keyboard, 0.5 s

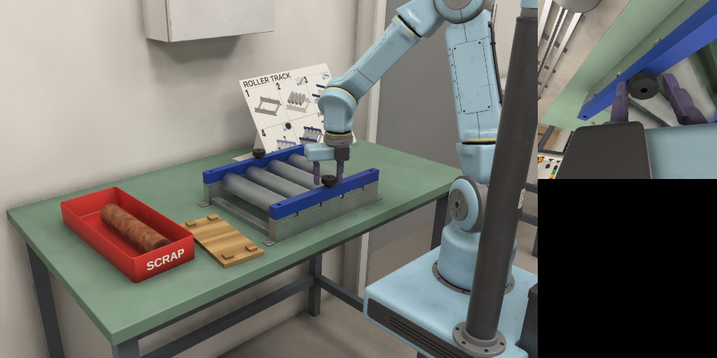R 162 478 1169, 1 100 1, -99 2 -15, 44. Base. Camera 589, 0 38 93, 100 1 0

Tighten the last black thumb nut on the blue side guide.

> a4 w7 q22
